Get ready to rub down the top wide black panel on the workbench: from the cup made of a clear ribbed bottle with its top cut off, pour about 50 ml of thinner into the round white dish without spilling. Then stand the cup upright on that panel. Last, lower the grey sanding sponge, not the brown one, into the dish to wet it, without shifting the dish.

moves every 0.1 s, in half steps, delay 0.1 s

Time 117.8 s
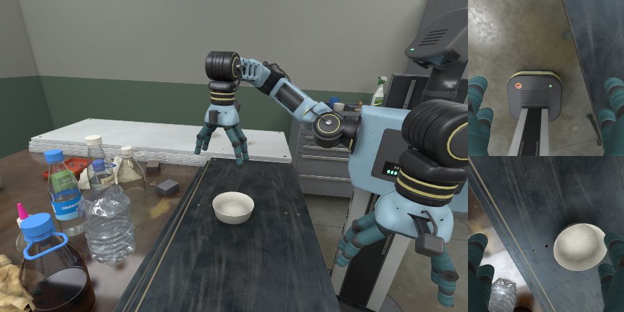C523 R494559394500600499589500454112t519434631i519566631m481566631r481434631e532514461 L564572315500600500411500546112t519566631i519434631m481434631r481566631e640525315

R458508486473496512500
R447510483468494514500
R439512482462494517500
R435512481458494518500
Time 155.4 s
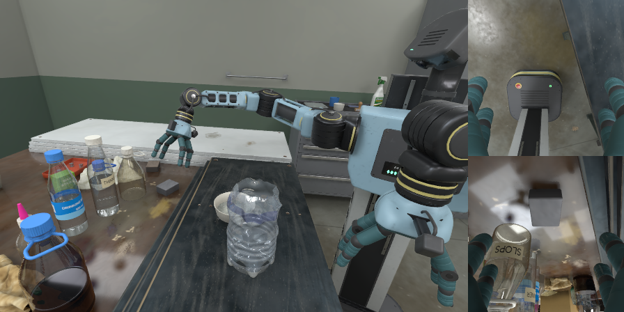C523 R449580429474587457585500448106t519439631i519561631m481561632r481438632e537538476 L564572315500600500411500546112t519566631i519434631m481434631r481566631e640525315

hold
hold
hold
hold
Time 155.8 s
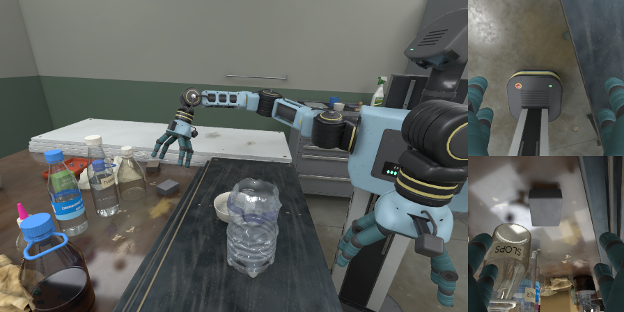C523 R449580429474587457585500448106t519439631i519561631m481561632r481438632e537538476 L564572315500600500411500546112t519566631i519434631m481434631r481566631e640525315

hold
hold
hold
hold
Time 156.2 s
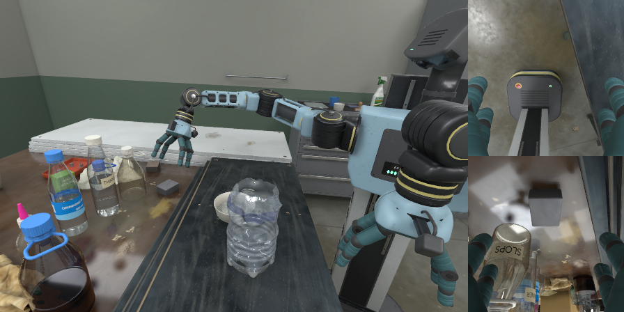C523 R449580429474587457585500448106t519439631i519561631m481561632r481438632e537538476 L564572315500600500411500546112t519566631i519434631m481434631r481566631e640525315

hold
hold
hold
hold
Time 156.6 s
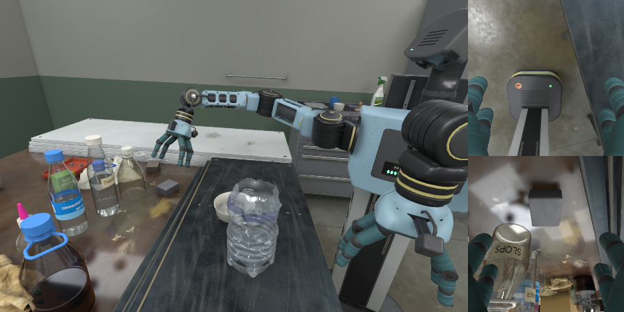C523 R449580429474587457585500448106t519439631i519561631m481561632r481438632e537538476 L564572315500600500411500546112t519566631i519434631m481434631r481566631e640525315

hold
hold
hold
hold
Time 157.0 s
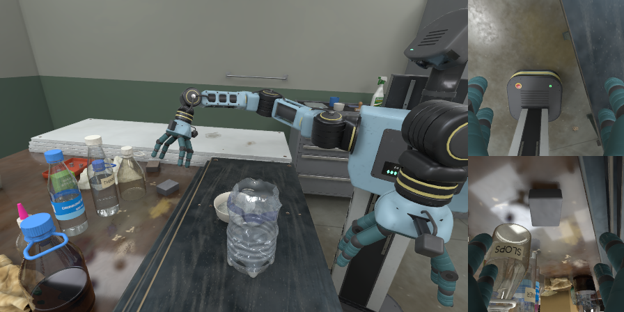C523 R449580429474587457585500448106t519439631i519561631m481561632r481438632e537538476 L564572315500600500411500546112t519566631i519434631m481434631r481566631e640525315

hold
hold
hold
hold
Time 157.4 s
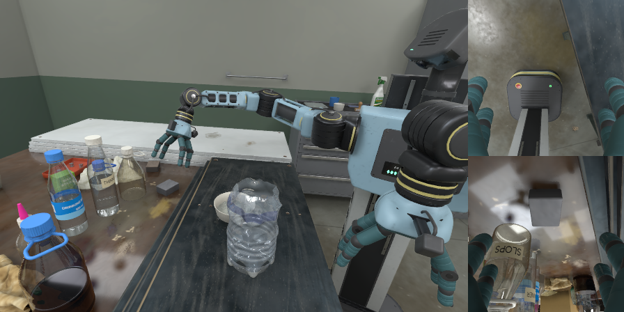C523 R449580429474587457585500448106t519439631i519561631m481561632r481438632e537538476 L564572315500600500411500546112t519566631i519434631m481434631r481566631e640525315

hold
hold
hold
hold
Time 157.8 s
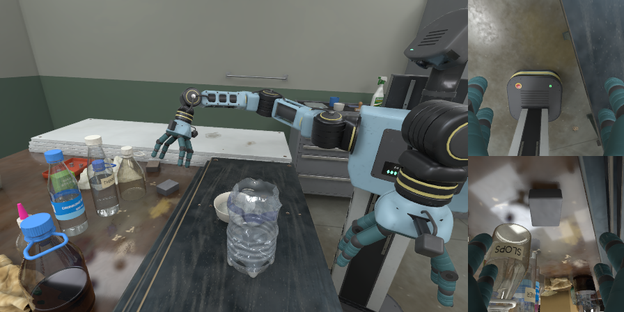C523 R449581429474587457585500448106t519439631i519561631m481561632r481438632e537538476 L564572315500600500411500546112t519566631i519434631m481434631r481566631e640525315

hold
hold
hold
hold
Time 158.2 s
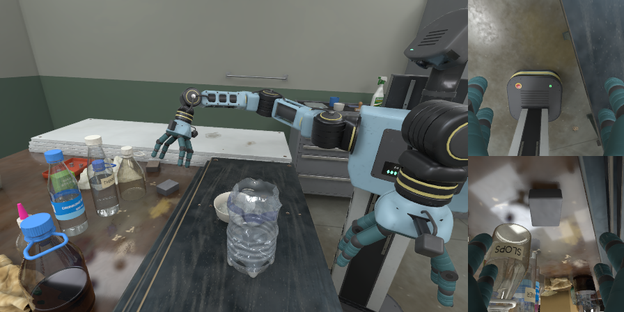C523 R449581429474587457585500448106t519439631i519561631m481561632r481438632e537538476 L564572315500600500411500546112t519566631i519434631m481434631r481566631e640525315

hold
hold
hold
hold
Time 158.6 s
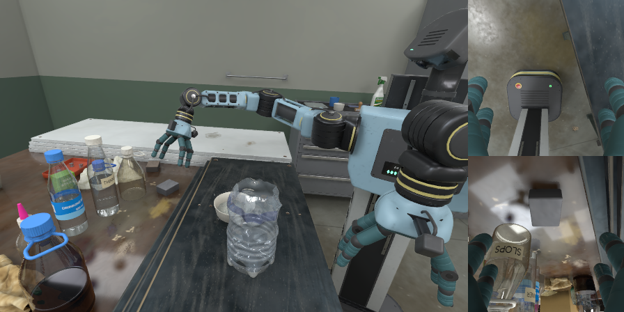C523 R449581429474587457585500448106t519439631i519561631m481561632r481438632e537538476 L564572315500600500411500546112t519566631i519434631m481434631r481566631e640525315

hold
hold
hold
Rt500501500
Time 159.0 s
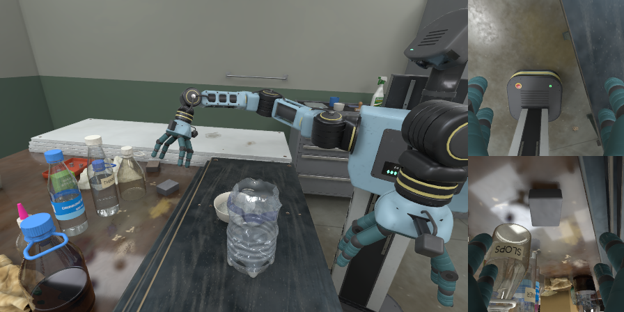C523 R449581429474587457585500448106t519439631i519561631m481561632r481438632e537538476 L564572315500600500411500546112t519566631i519434631m481434631r481566631e640525315

R502502500t500512500i500489500m500490500r500511500
R502508498e496508499
R499518492t500511499i500489499m500490499r500510499e489514495
R494526489t500511499i500490499m500491499r500509499e489512493
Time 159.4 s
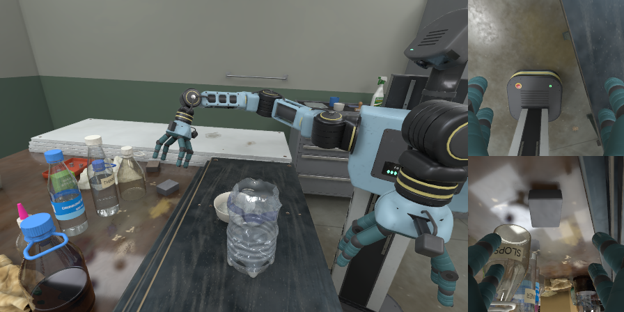C523 R449581429474587457585500448090t519448632i519554632m481555632r481445632e536538476 L564572315500600500411500546112t519566631i519434631m481434631r481566631e640525315

R492536485t500510500i500489499m500491499r500510499
R492542483t500506500i500495500m500489500r500511500
R491546481t500504500i500495500m500495500r500505500
R491546479i500496500m500495500r500505500
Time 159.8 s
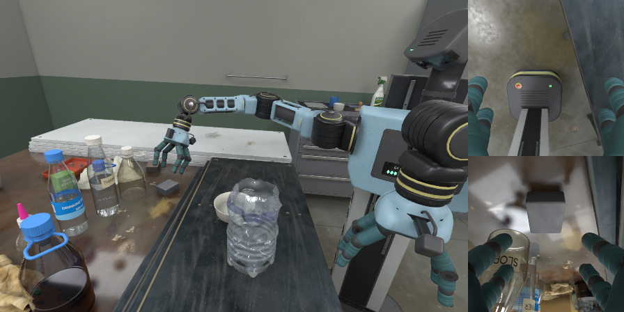C523 R447588426474587457585500448068t519459631i519543631m481543631r481458631e535540475 L564572315500600500411500546112t519566631i519434631m481434631r481566631e640525315

R491544481t500504500i500493500m500496500r500505500
R492538483t500501500i500497500m500498500r500502500
R494532487m500499500
R495528491t500499500
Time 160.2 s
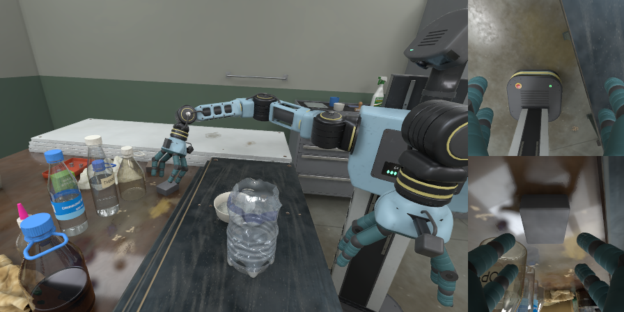C523 R445595423474587457586500448060t519462631i519538631m481539631r481461631e532541473 L564572315500600500411500546112t519566631i519434631m481434631r481566631e640525315

R497524490
R497522490
R497518490
R497516492
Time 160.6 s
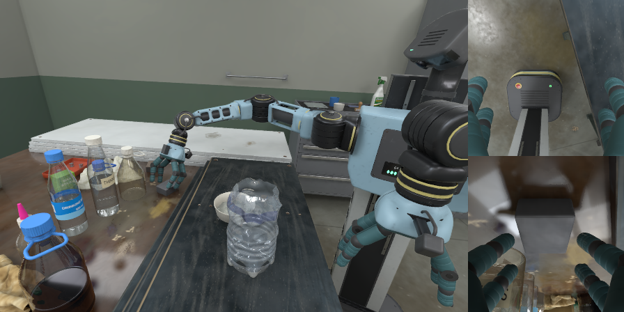C523 R444599421474587457585500448061t519461631i519538631m481539631r481461631e530542471 L564572315500600500411500546112t519566631i519434631m481434631r481566631e640525315

R499512494
R501508496
hold
R502500500
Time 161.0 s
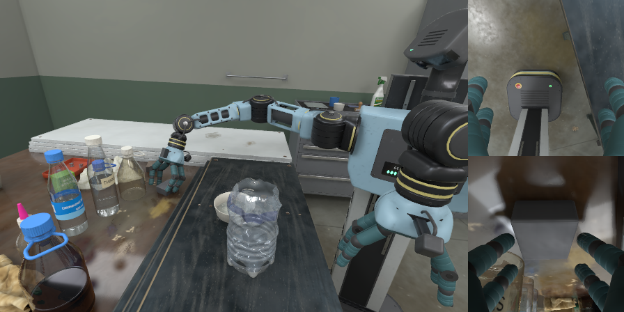C523 R444602420474587457585500448061t519461631i519538631m481539631r481461631e529542470 L564572315500600500411500546112t519566631i519434631m481434631r481566631e640525315

hold
hold
hold
Rt500505500i500495500m500495500r500505500
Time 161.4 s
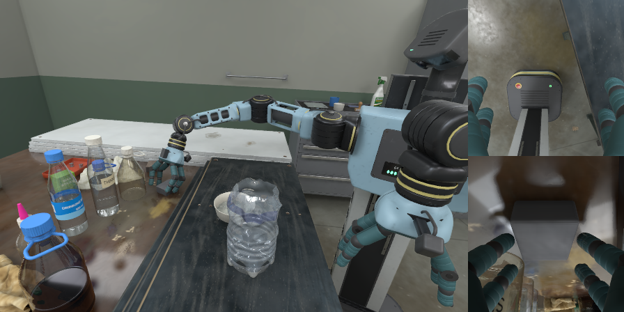C523 R444602420474587457585500448061t519461631i519538631m481539631r481461631e529542470 L564572315500600500411500546112t519566631i519434631m481434631r481566631e640525315

Rt500512500i500489500m500488500r500512500
Rt500505500i500496500m500496500r500504500
Rt500504499i500493499m500493499r500507499
Rt500503500i500497500m500496500r500504500
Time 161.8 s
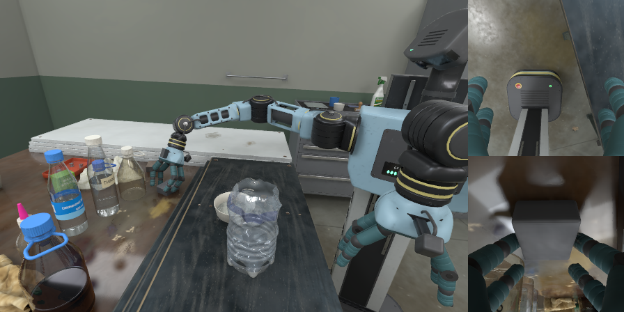C523 R444602420474587457585500448048t519469631i519533631m481532631r481468631e529542470 L564572315500600500411500546112t519566631i519434631m481434631r481566631e640525315

Rt500503500i500496500
Rt500506500i500492499m500492499r500508499
Rt500510498i500486497m500487497r500513497
Rt500510498i500485497m500487497r500513497
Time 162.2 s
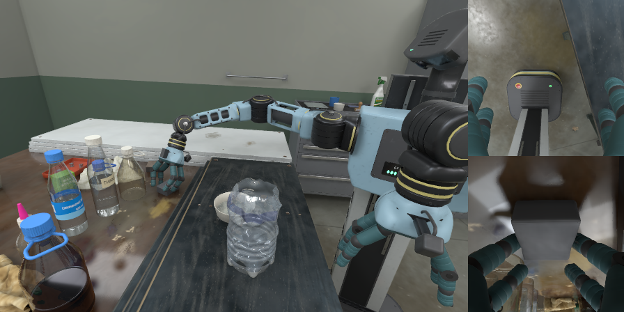C523 R444602420474587457585500448043t519471631i519530631m481528631r481472631e529542470 L564572315500600500411500546112t519566631i519434631m481434631r481566631e640525315

Rt500509498
Ri500492499m500496500r500503500
Rt500504500i500495500m500501501r500499501
Ri500497500m500503502r500497502
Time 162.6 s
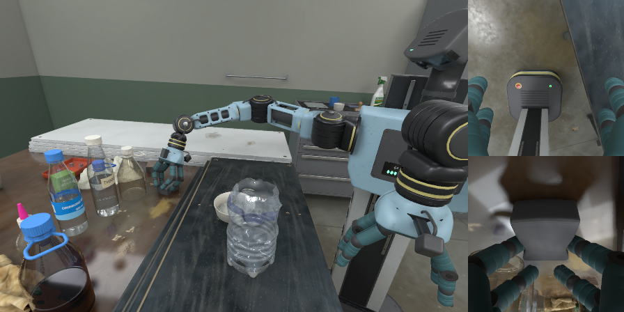C523 R444602420474587457585500448030t519477630i519523630m481516629r481484629e529542470 L564572315500600500411500546112t519566631i519434631m481434631r481566631e640525315

Rt500502500r500497501
Ri500497499m500503501r500497501
Rt500502500
R504490499m500502500
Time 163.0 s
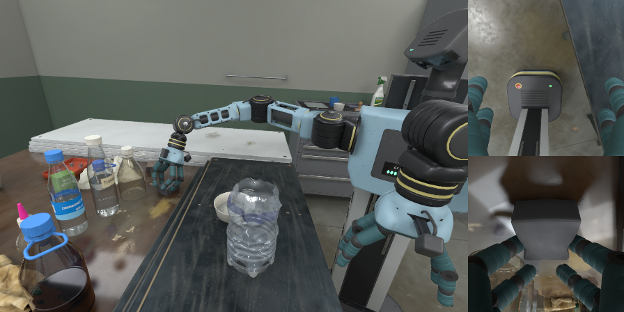C523 R444602420474587457585500448032t519477631i519525631m481519630r481481630e529542470 L564572315500600500411500546112t519566631i519434631m481434631r481566631e640525315

R506482499m500502500r500498500
R510462497i500497500r500498501
R513444492t500502500e509496507
R518420487e509492507
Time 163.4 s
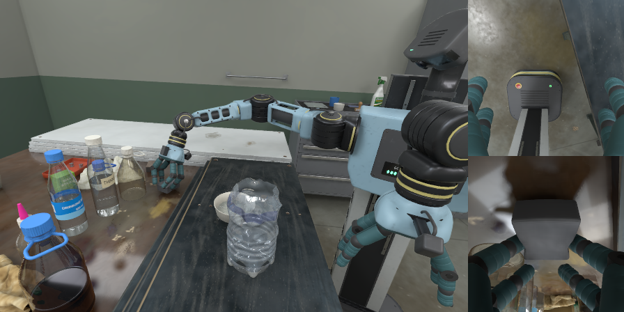C523 R444598420474587457585500448033t519476631i519526631m481521630r481479630e530542471 L564572315500600500411500546112t519566631i519434631m481434631r481566631e640525315

R524402483m500501501e509490507
R533396477500496500500e507488505
R542400468500492500500
R555416458500484500500
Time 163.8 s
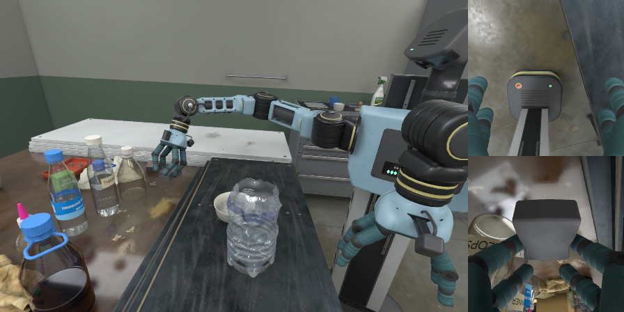C523 R448583416474587457586500449034t519476631i519526631m481522631r481478631e532540472 L564572315500600500411500546112t519566631i519434631m481434631r481566631e640525315

R567436446500476500500
R582456434500466500500
R595474425498460498500
R602486418498454498500e500510502
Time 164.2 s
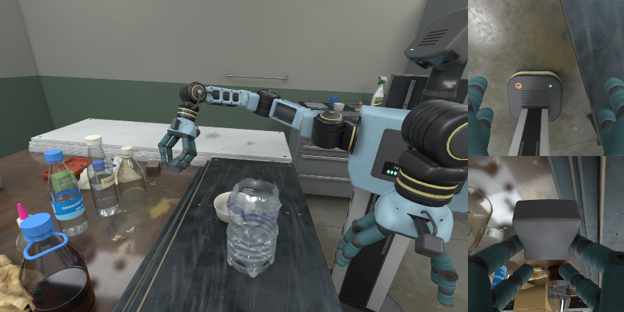C523 R459573407480587455592501461035t519476631i519526631m481522631r481478631e534538473 L564572315500600500411500546112t519566631i519434631m481434631r481566631e640525315

R608492415498452498500
R607494413500450500500
R609494413500450500500
R609494413500452498500
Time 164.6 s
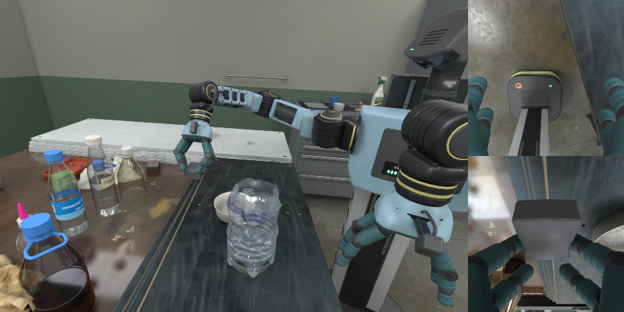C523 R476572393492587451599501486035t519476631i519526631m481522631r481478631e534539474 L564572315500600500411500546112t519566631i519434631m481434631r481566631e640525315

R608496415500452498500e470510476
R602500420498456498500e468512472
R595504425498462498500
R580510437498470498500
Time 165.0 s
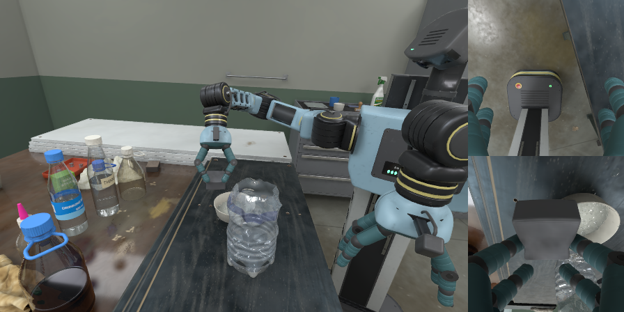C523 R493571379505587451599501511035t519476631i519526632m481522631r481478631e530540471 L564572315500600500411500546112t519566631i519434631m481434631r481566631e640525315

R566512449500480498500
R546512466500488500500
R529510478
R517508490
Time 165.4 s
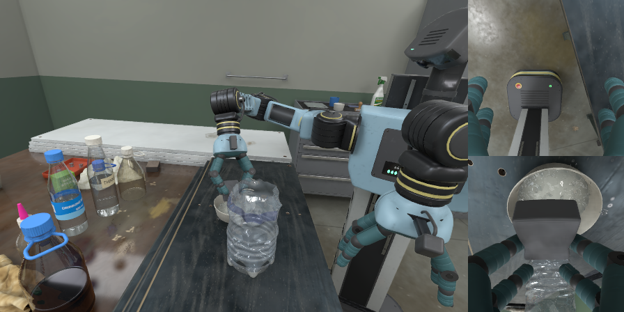C523 R503573371511587452597500523035t519476631i519526632m481522631r481478631e526541467 L564572315500600500411500546112t519566631i519434631m481434631r481566631e640525315

R509504495498498498500
hold
hold
R502498502500500500500
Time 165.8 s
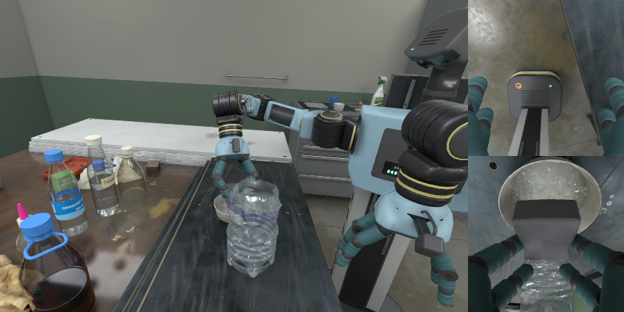C523 R504574370512586451597500524035t519476631i519526632m481522631r481478631e526541467 L564572315500600500411500546112t519566631i519434631m481434631r481566631e640525315

hold
hold
hold
hold
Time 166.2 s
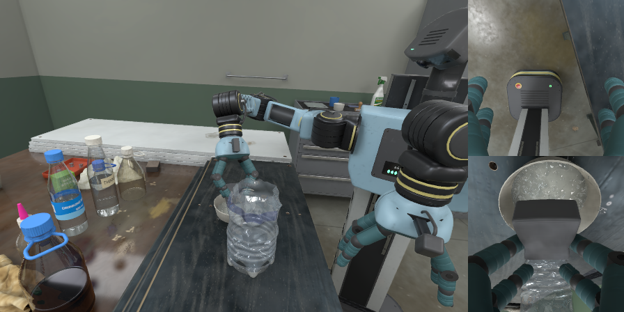C523 R504574370512587451597500523035t519476631i519526632m481522631r481478631e526541467 L564572315500600500411500546112t519566631i519434631m481434631r481566631e640525315

hold
hold
hold
hold
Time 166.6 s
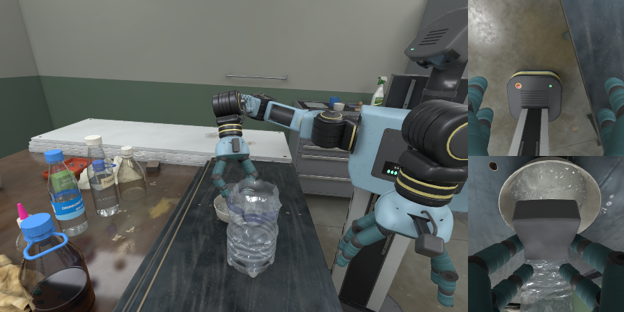C523 R504574370512587451597500523035t519476631i519526632m481522631r481478631e526541467 L564572315500600500411500546112t519566631i519434631m481434631r481566631e640525315

hold
hold
hold
hold
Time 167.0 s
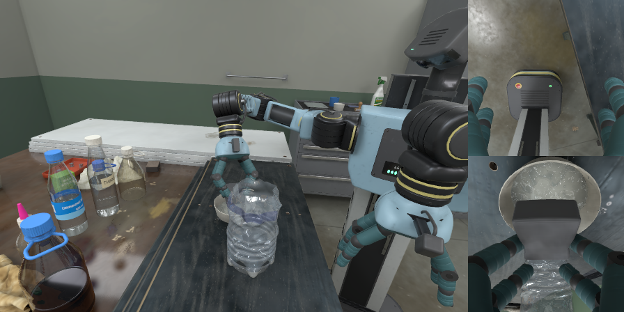C523 R504574370512587451597500523035t519476631i519526632m481522631r481478631e526541467 L564572315500600500411500546112t519566631i519434631m481434631r481566631e640525315

hold
hold
hold
hold
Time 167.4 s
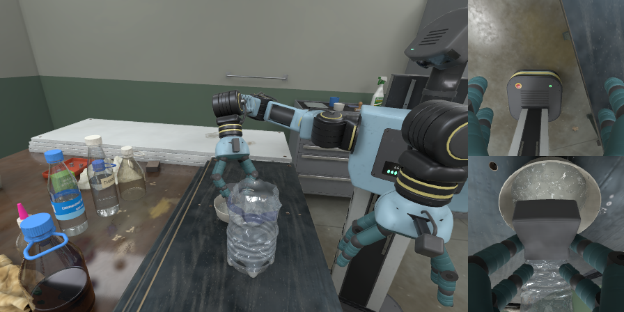C523 R504574370512587451597500523035t519476631i519526632m481522631r481478631e526541467 L564572315500600500411500546112t519566631i519434631m481434631r481566631e640525315

hold
hold
hold
hold
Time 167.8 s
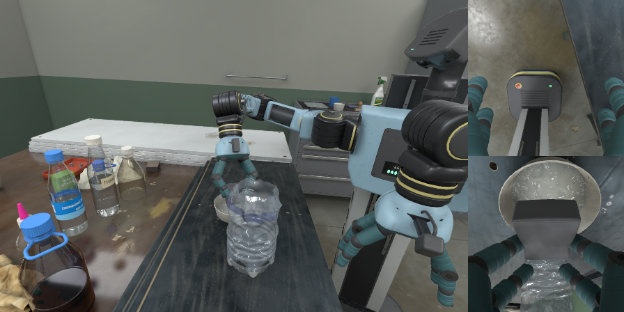C523 R504574370512587451597500523035t519476631i519526632m481522631r481478631e526541467 L564572315500600500411500546112t519566631i519434631m481434631r481566631e640525315

hold
hold
hold
hold
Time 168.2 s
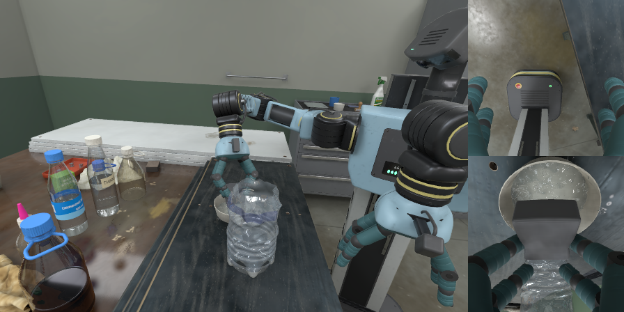C523 R504574370512587451597500523035t519476631i519526632m481522631r481478631e526541467 L564572315500600500411500546112t519566631i519434631m481434631r481566631e640525315

hold
hold
hold
hold
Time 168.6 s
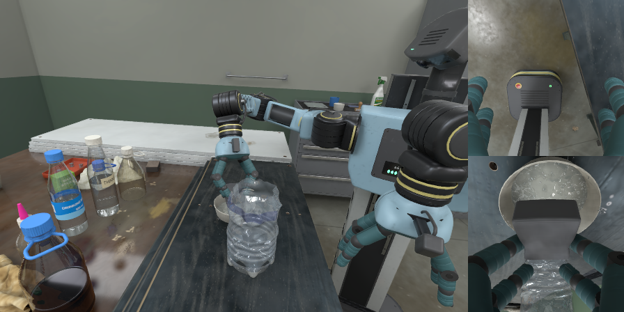C523 R504574370512587451597500523035t519476631i519526632m481522631r481478631e526541467 L564572315500600500411500546112t519566631i519434631m481434631r481566631e640525315

hold
hold
hold
hold
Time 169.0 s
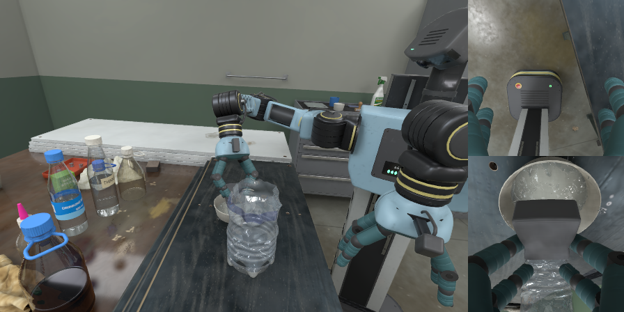C523 R504574370512587451597500523035t519476631i519526632m481522631r481478631e526541467 L564572315500600500411500546112t519566631i519434631m481434631r481566631e640525315

hold
hold
hold
hold
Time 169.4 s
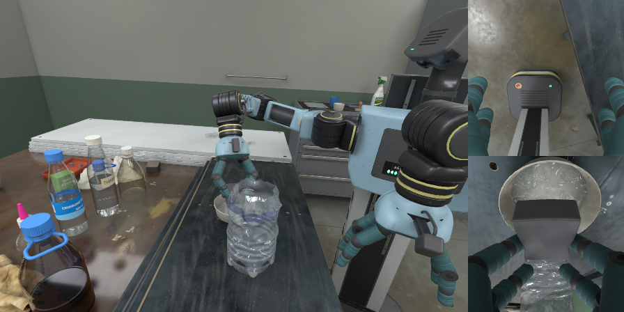C523 R504574370512587451597500523035t519476631i519526632m481522631r481478631e526541467 L564572315500600500411500546112t519566631i519434631m481434631r481566631e640525315

hold
hold
hold
R504502501
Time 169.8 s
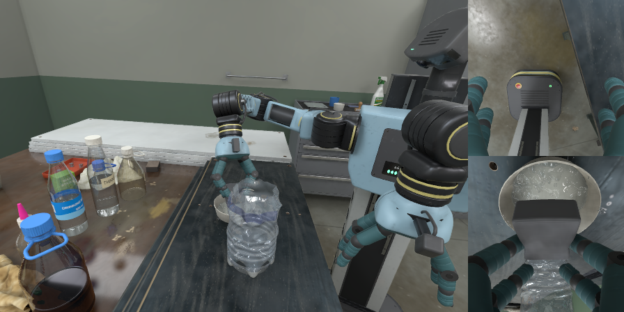C523 R504574370512587451597500523035t519476631i519526632m481522631r481478631e526541467 L564572315500600500411500546112t519566631i519434631m481434631r481566631e640525315

R504508501
R506520503
R506528503
R506530503
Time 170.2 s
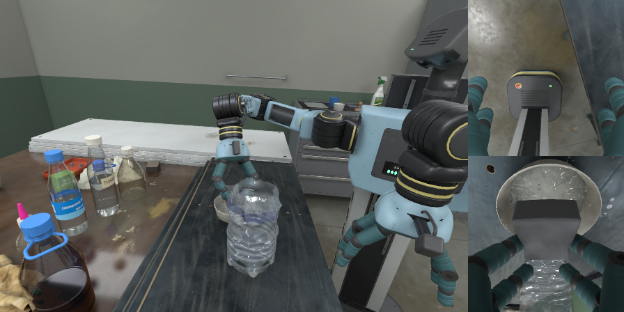C523 R504576370512587451597500524035t519476631i519526632m481522631r481478631e526541467 L564572315500600500411500546112t519566631i519434631m481434631r481566631e640525315

R506530503
R504524501
R504520501
R502516502
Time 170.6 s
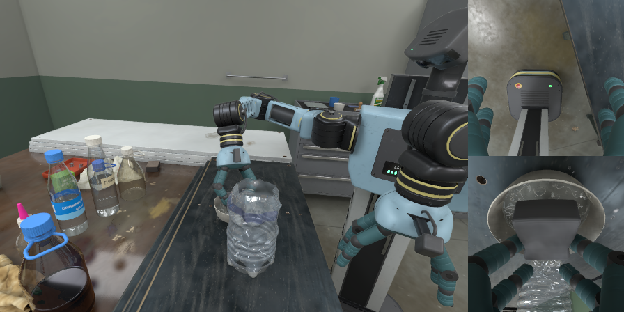C523 R505581371512586451597500524035t519476631i519526632m481522631r481478631e527540468 L564572315500600500411500546112t519566631i519434631m481434631r481566631e640525315

R502514502
hold
R502506500
hold
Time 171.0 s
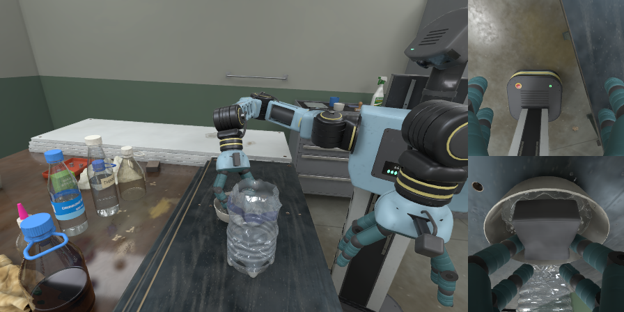C523 R505584371512587451597500524035t519476631i519526632m481522631r481478631e527540468 L564572315500600500411500546112t519566631i519434631m481434631r481566631e640525315

hold
hold
hold
Ri500497500m500501500r500499500
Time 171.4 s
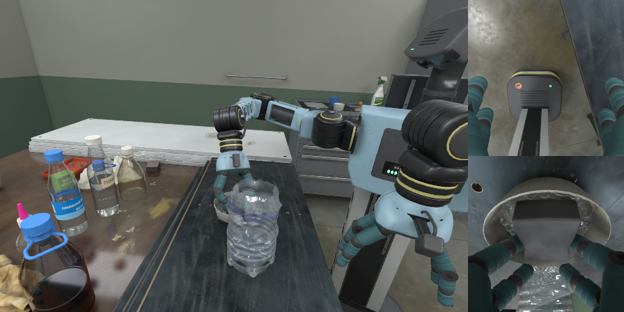C523 R505584371512587451597500523035t519476631i519526632m481522631r481478631e527540468 L564572315500600500411500546112t519566631i519434631m481434631r481566631e640525315

Rt500499500i500500499m500504500r500496500
Rt500494500i500504500m500509500r500491500
Rt500491500i500506500m500510500r500489500
Ri500506500m500508500
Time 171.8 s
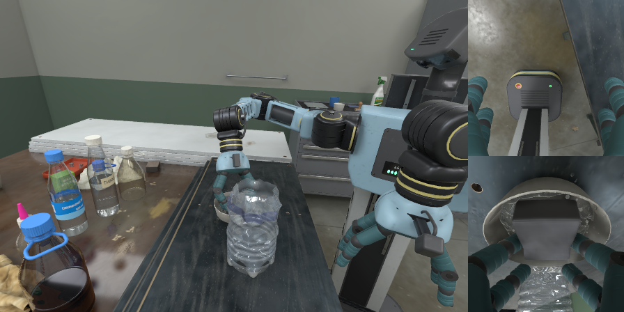C523 R505584371512587451597500523041t519472632i519529632m481527631r481473631e527540468 L564572315500600500411500546112t519566631i519434631m481434631r481566631e640525315

Rt500495500
Rt500498500
Ri500501500
Rt500501500
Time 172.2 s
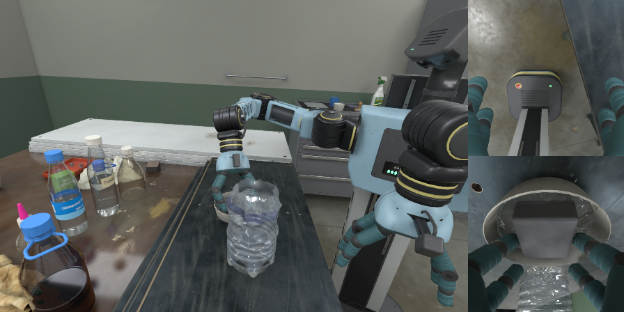C523 R505584371512587451597500523052t519466631i519534631m481533631r481467631e527540468 L564572315500600500411500546112t519566631i519434631m481434631r481566631e640525315

hold
hold
hold
hold
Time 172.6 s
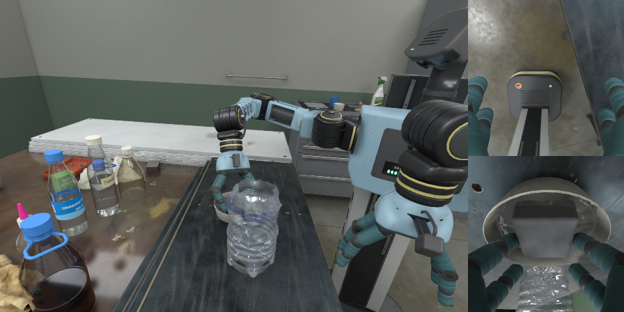C523 R505584371512587451597500523051t519467631i519534631m481533631r481467631e527540468 L564572315500600500411500546112t519566631i519434631m481434631r481566631e640525315

R502494502
R502490502
R502480502
R504468501
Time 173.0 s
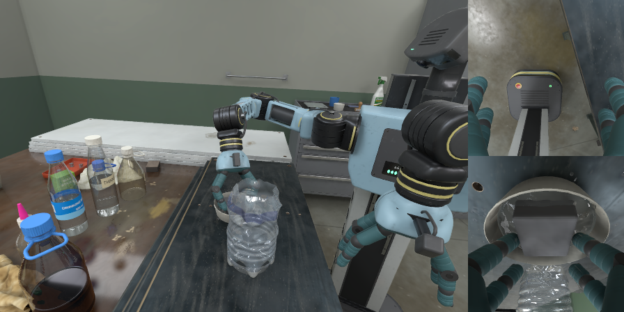C523 R505583371512587451597500523051t519467631i519534631m481533631r481467631e527540468 L564572315500600500411500546112t519566631i519434631m481434631r481566631e640525315

R504450499e493510495
R502430500
R502408500
R504394501
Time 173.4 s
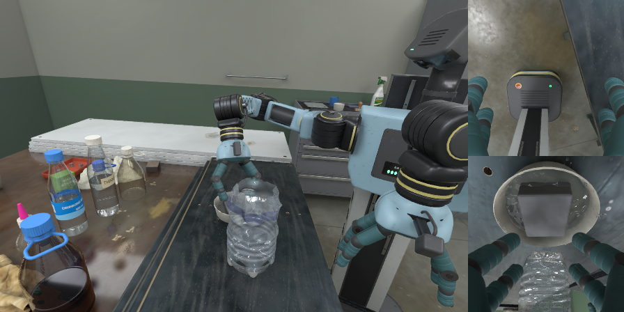C523 R505575371512587451597500523051t519467631i519534631m481533631r481467631e527541468 L564572315500600500411500546112t519566631i519434631m481434631r481566631e640525315

R504386501
R504394501
R502414500
R502440500
